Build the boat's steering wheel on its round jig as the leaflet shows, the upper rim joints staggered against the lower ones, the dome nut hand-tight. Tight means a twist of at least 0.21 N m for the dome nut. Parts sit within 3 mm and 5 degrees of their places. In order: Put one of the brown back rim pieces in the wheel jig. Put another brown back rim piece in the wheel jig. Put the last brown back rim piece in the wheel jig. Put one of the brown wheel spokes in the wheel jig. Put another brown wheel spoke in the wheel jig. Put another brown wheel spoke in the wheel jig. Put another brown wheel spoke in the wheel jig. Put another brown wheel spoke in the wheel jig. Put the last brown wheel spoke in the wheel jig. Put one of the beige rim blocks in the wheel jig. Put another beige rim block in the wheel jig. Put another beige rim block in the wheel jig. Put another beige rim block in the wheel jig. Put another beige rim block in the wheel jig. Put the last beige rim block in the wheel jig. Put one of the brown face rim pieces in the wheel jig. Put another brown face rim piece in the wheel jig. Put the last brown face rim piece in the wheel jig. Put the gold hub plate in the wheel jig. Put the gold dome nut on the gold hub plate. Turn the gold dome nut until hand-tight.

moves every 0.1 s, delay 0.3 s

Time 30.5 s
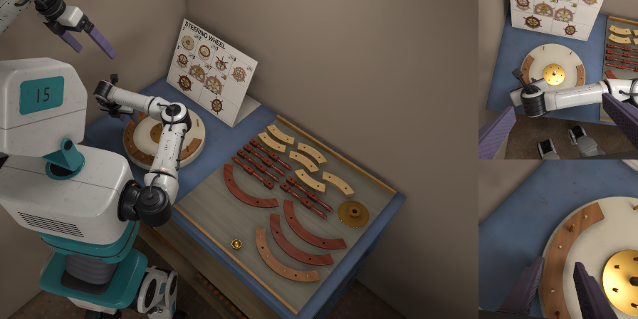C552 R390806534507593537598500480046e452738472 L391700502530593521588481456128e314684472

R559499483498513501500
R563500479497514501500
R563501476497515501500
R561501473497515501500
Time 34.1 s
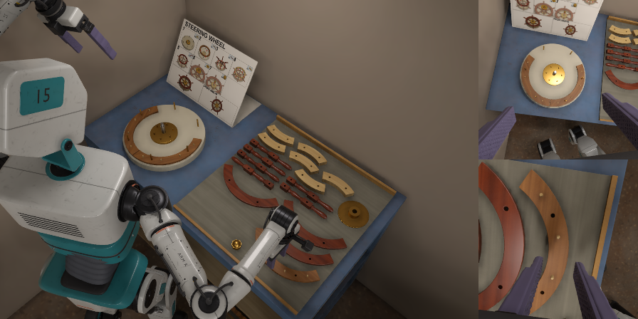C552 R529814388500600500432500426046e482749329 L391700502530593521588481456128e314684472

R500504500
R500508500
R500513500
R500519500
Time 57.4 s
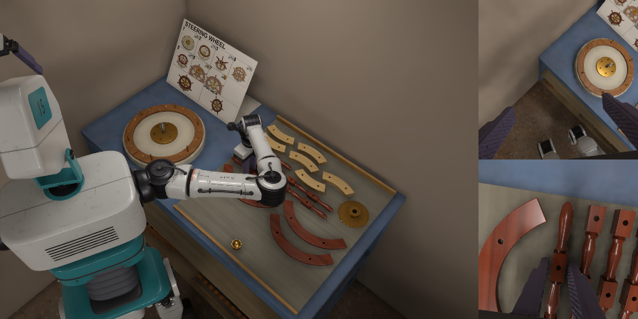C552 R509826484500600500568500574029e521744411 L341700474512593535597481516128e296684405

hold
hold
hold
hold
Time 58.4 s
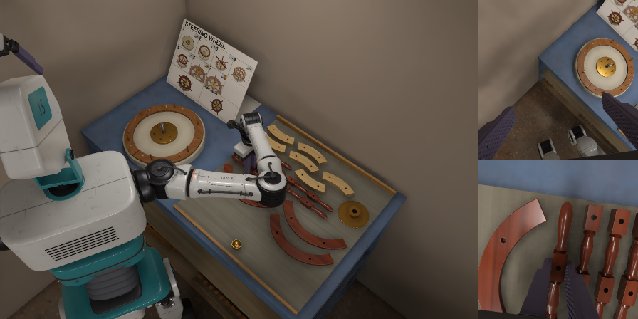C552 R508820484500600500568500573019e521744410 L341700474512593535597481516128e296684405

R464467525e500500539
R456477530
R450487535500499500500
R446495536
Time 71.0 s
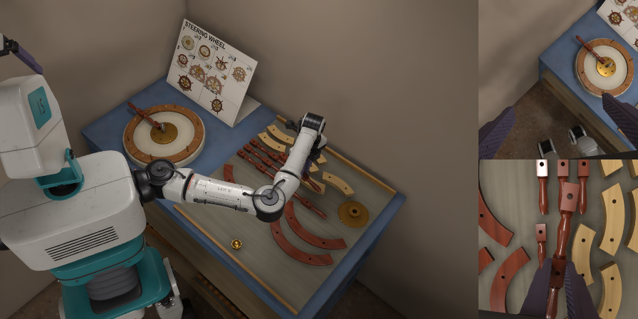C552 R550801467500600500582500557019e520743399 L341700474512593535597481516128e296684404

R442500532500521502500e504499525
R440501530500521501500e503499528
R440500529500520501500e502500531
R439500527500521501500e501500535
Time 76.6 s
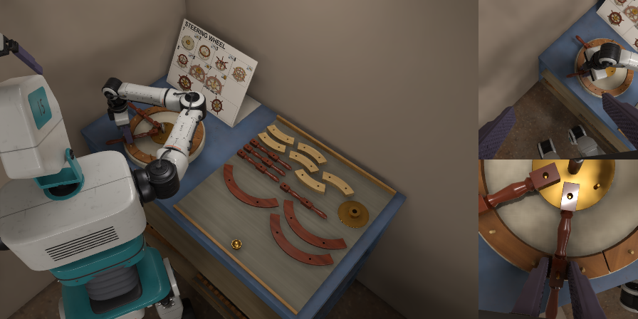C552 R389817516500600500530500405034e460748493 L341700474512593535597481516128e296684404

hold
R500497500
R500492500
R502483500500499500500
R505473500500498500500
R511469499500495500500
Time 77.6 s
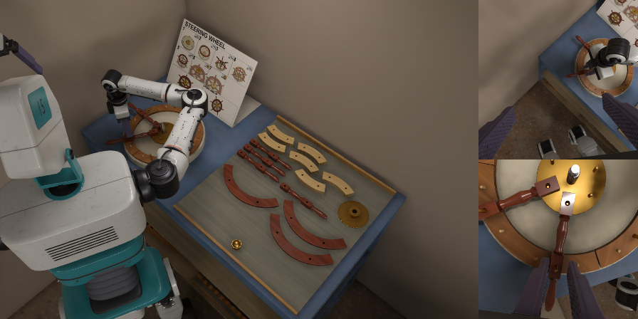C552 R393805516500600500536500407027e465743492 L341700474512593535597481516128e296684404

R559499494500474500500
R563500493500473499500
R563500493499473499500
R563500493499473499500
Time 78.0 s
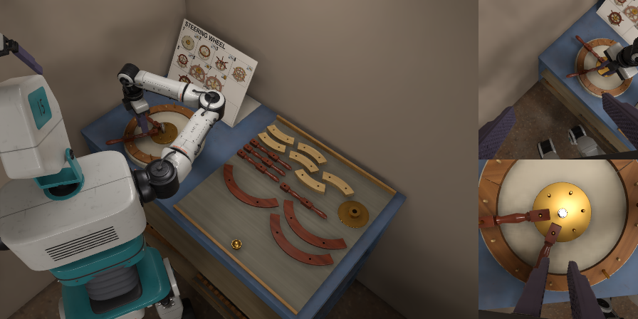C552 R413801514499600500562501422027e485742483 L341700474513593535597481516128e296684404

R563500492500473500500
R562500491500472500500
R562500490500472499500
R563500490499472499500
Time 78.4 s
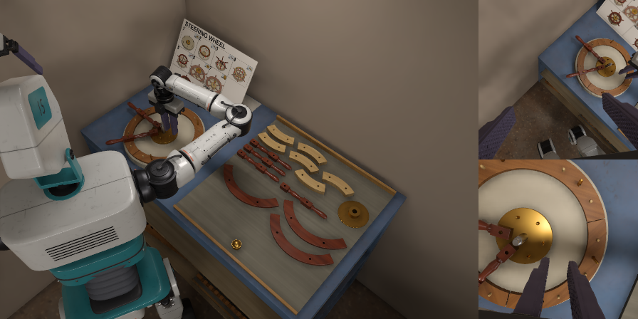C552 R440800511500600500588500453027e504743466 L341700474513593535597481516128e296684404

R563500490499473499500
R562500489500473499500
R562500488500472499500e514502460
R562501487500472500500e511503463
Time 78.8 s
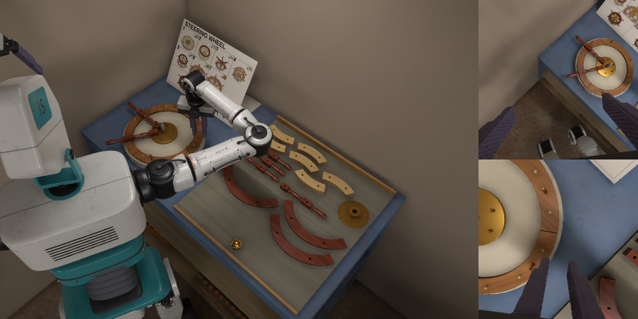C552 R468800507499600500600500493027e516742446 L341700474513593535597481516128e296684404

R562503487500472500500e508503466
R560508487500473499500e505501470
R556515486500474499500e504501475
R549519488500477499500e502500481
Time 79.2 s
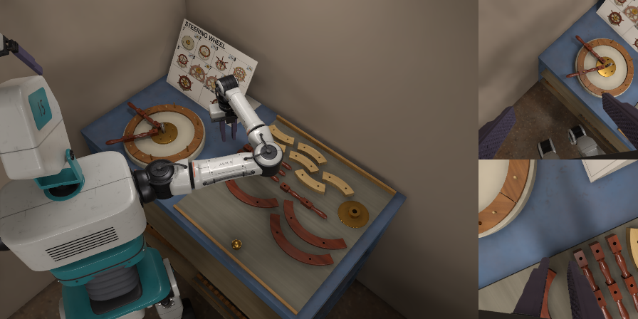C552 R495801501499600500594501534027e521743429 L341700474513593535597481516128e296684404

R540521490500481499500e502500487
R529519493500486499500
R519513495500491499500
R510506498
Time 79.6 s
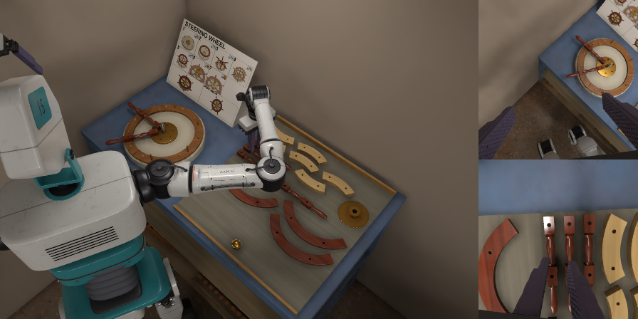C552 R519808496500600500576500565027e522743420 L341700474512593535597481516128e296684404

hold
R500500500500499500500
R500500500
hold
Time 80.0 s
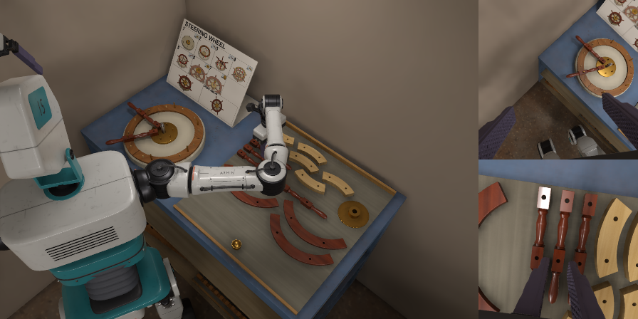C552 R526812494500600500568500573027e522743419 L341700474512593535597481516128e296684404

hold
R499503501501501500500
R499507501
R500514500
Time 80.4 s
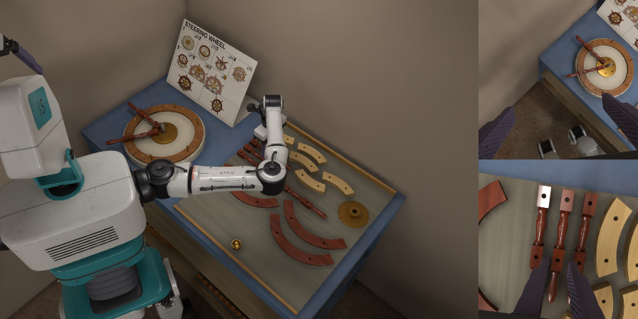C552 R526812494500600500567500574027e522743419 L341700474512593535597481516128e296684404

R500520500
R500522500
R500521500
R500516499
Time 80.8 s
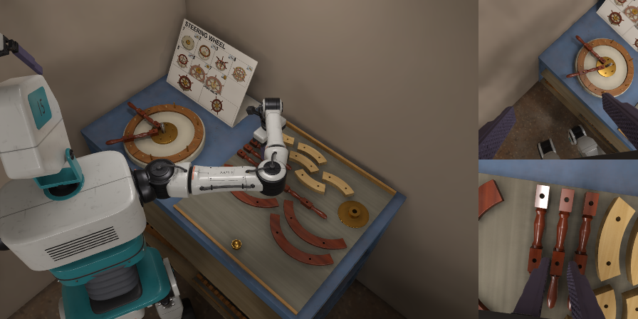C552 R526818494500600501568500573027e522743419 L341700474512593535597481516128e296684404

R500509499e501503501
R500504500e500503500
Re500501500
R500500500500500500473
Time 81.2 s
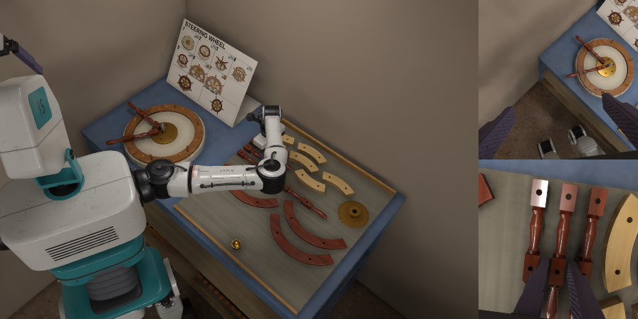C552 R526825494500600500568500573027e522743420 L341700474512593535597481516128e297684405

hold
hold
hold
hold
hold
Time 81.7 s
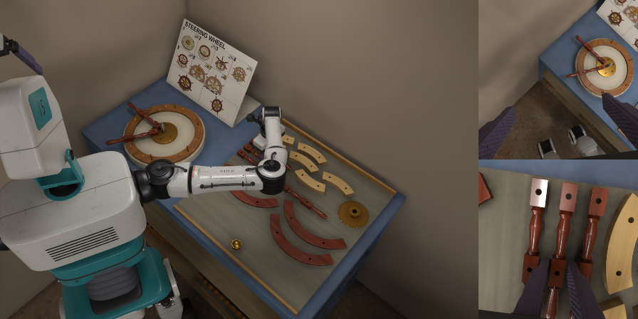C552 R526826494500600501568500573024e522744420 L341700474512593535597481516128e297684405

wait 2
R500495500
R499488500
R497477502500499500500
R493468505500497500500e501500502
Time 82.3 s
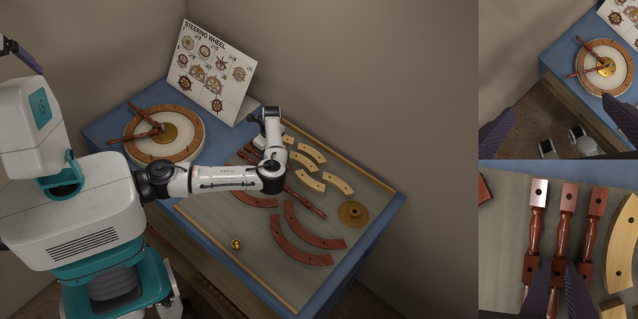C552 R526825494500600501568500573019e522744420 L341700474512593535597481516128e297684405

R485462510499493500500e500501509
R476460516499489500500e500500518
R466465523499485500500e499500527
R458474528500482500500
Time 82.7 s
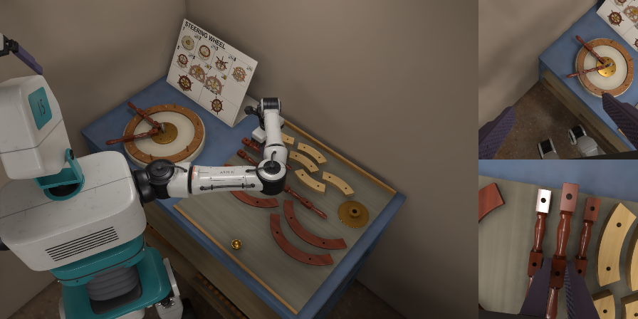C552 R522812496500600501564499577019e522743421 L341700474512593535597481516128e296684404

R451485532500479500500
R447494533500478500500
R445499533500477500500
R445500533500477501500
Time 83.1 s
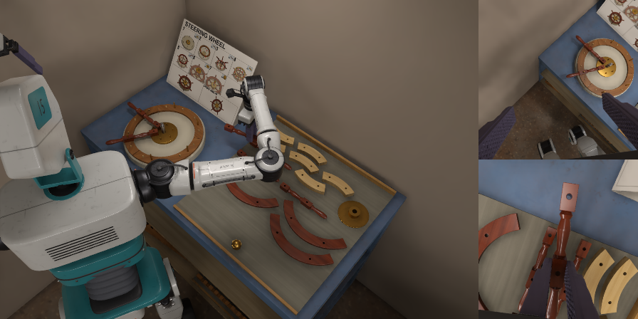C552 R505800508500600500541500591019e520743435 L341700474512593535597481516128e296684404

R446500533500477501500
R446500532501477500500
R449500529501478500500
R454500526501481501500e473498534
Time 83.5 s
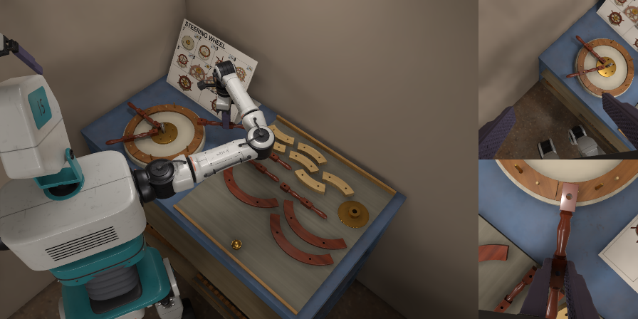C552 R481800523500600499507501600019e512743455 L341700474512593535597481516128e296684404

R462503521501485501500e477497526 Le499498500
R471507516501488500500
R482513510500492500500
R491516505500496500500
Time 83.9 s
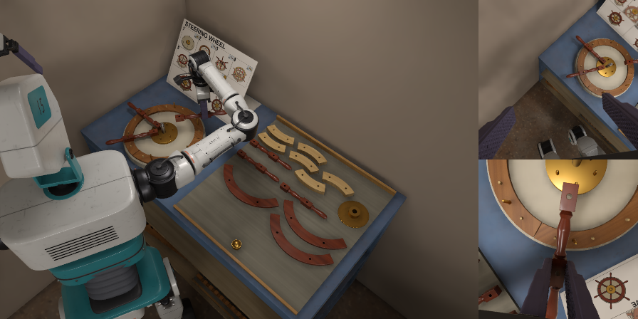C552 R460800534500600500478500598019e500742471 L341700474512593535597481516128e296684404

R496514502
R499509500
R500504500
hold
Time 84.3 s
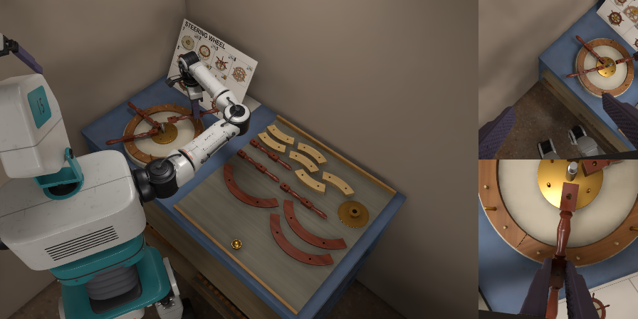C552 R455806537500600500470500596019e496744475 L341700474512593535597481516128e296684404

hold
hold
R500502500
R500505500
R500506500
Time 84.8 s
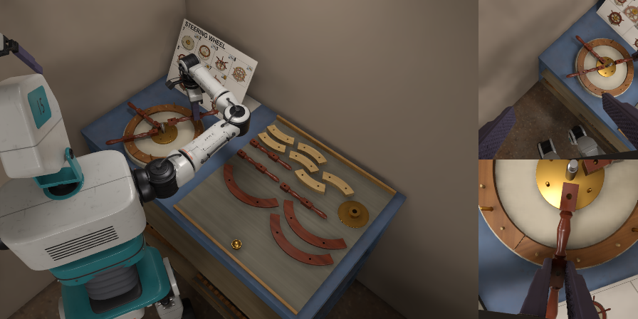C552 R455807537500600500470500596019e496744474 L341700474512593535597481516128e296684404

R500505500
R499505500
R500506500
R500506500
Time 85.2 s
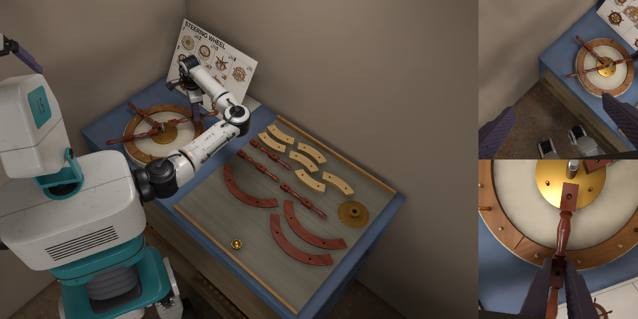C552 R455809537500600500471500596019e496745474 L341700474512593535597481516128e296684404

R500506500
R500506500
R500505500
R500505500
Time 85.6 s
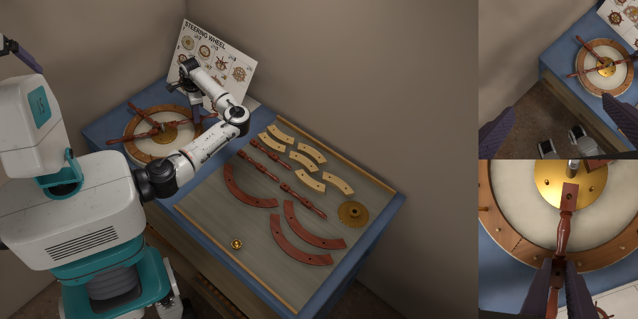C552 R455812537500600500471500596019e496745474 L341700474512593535597481516128e296684404

R500506500
R500506500
R500505500
R500505500
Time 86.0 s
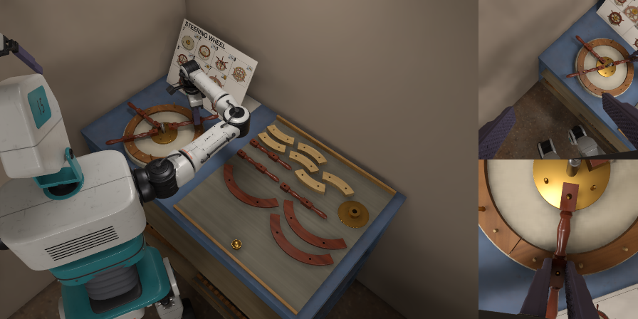C552 R455815537500600500471500596019e496746474 L341700474512593535597481516128e296684404

R500505500
R500504500
hold
hold
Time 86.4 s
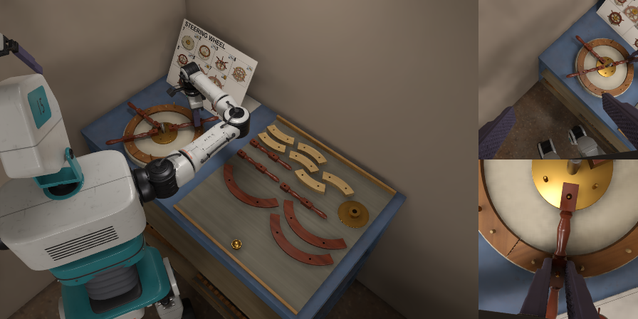C552 R455817537500600500471500596019e496747474 L341700474512593535597481516128e296684404

R500500500500500500515
R500500500500500500511
hold
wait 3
R500499500
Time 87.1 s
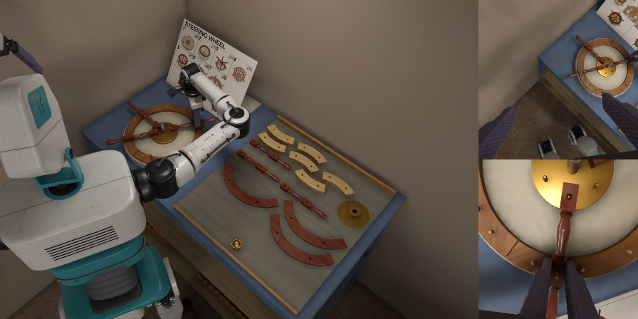C552 R455817537500600500471500596027e496747474 L341700474512593535597481516128e296684404

R500495500
R501488500
R503478498
R506471496500501500500
R513470491500504500500
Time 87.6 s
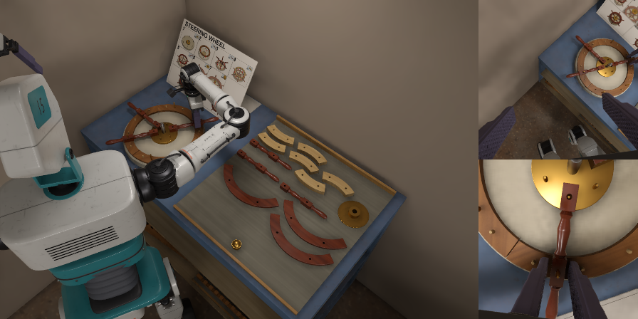C552 R455816537500600500470500596030e497746474 L341700474512593535597481516128e296684404

R521474485500506500500
R531484478500508500500
R539493472500510500500
R545498467499512500500
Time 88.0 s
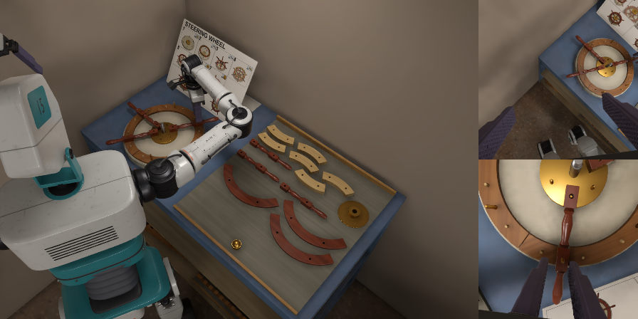C552 R459804534500600501474499597030e501743470 L341700474512593535597481516128e296684404

R548500463499514500500
R550500462499514500500e525500451
R550500462499514500500e521502450
R549500461499513500500e516502450
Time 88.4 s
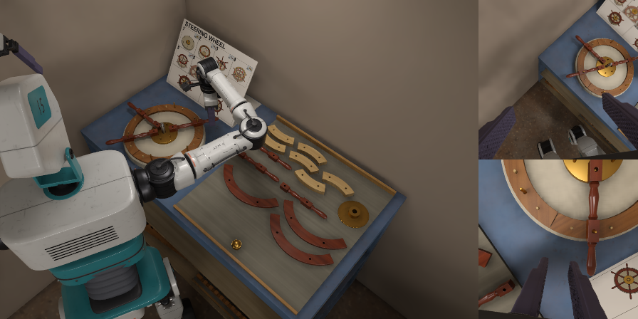C552 R477801521500600501490499600030e514742452 L341700474513593535597481516128e296684404

R549500460499513500500e512501450
R549500460499514500500e508502451
R548500460500514500500e504502453
R548500459500514499500e501501455
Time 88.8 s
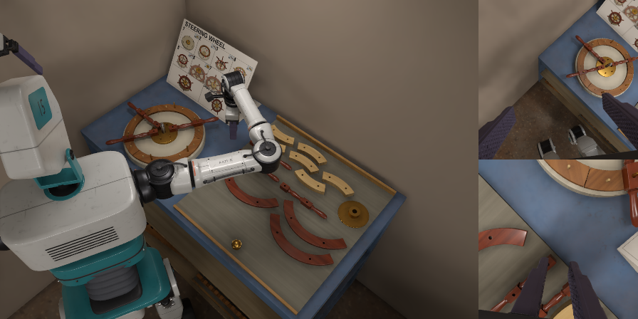C552 R499801504500600501511499599030e521743429 L341700474513593535597481516128e297684404

R547500458499513499500e498500458
R547500458499513500500e496500462
R547501458499514500500e494501466
R546502458500514499500e493501469
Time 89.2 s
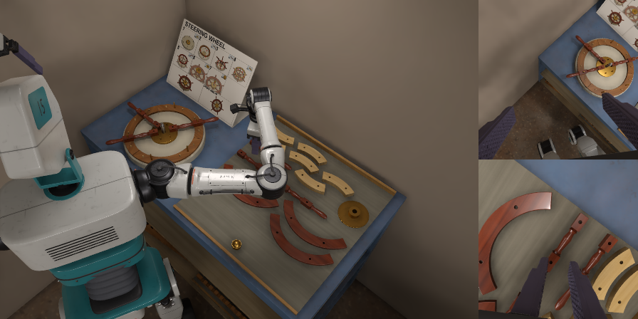C552 R520801486500600501532499595030e521743409 L341700474512593535597481516128e296684404

R545505458500514499500e493501473
R543512459499513500500e492502476
R540517461499512500500e493505481
R533521468500510499500
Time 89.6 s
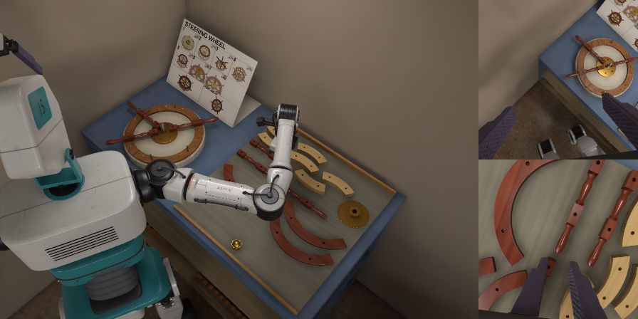C552 R540801467500600501551499586030e518744394 L341700474512593535597481516128e296684404

R525521476500508499500
R517515484499505499500
R510509490499503499500
R504504495
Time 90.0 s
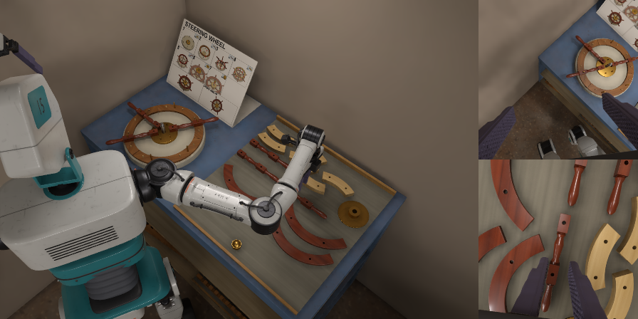C552 R556809452499600501565500576030e516746388 L341700474512593535597481516128e296684404

R501501498
hold
hold
R500503500
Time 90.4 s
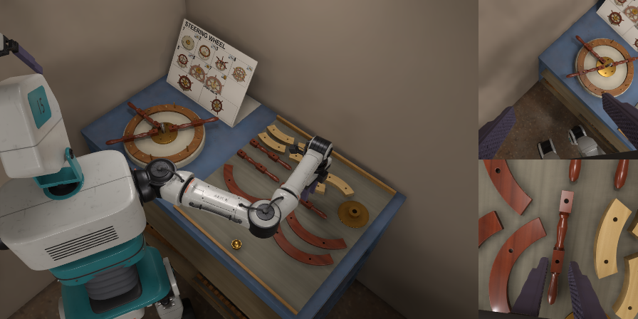C552 R560813448500600500568500573030e516747387 L341700474512593535597481516128e296684404

R500507500
R500514500
R500519500e500511501
R500522501
R501521500
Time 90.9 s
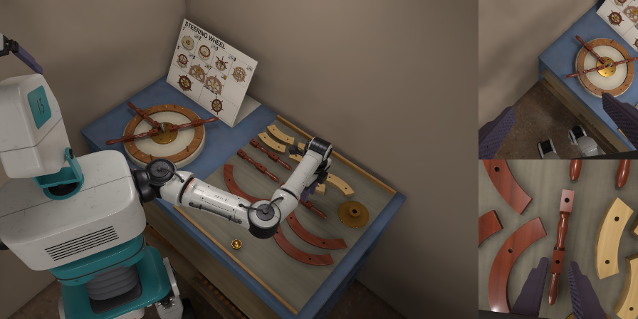C552 R560815448500600500568500573030e516748387 L341700474512593535597481516128e296684404

R500515500
R500509500
R500504500
hold
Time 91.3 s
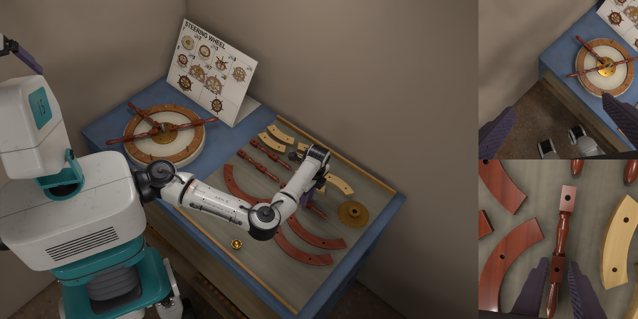C552 R560824448500600500568500573030e515752388 L341700474512593535597481516128e297684404

hold
R500500500501500500470
hold
hold
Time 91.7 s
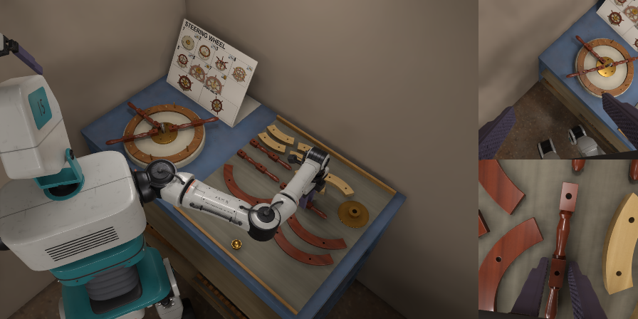C552 R560826448500600500568500573030e515752388 L341700474512593535597481516128e297684404

hold
hold
hold
hold
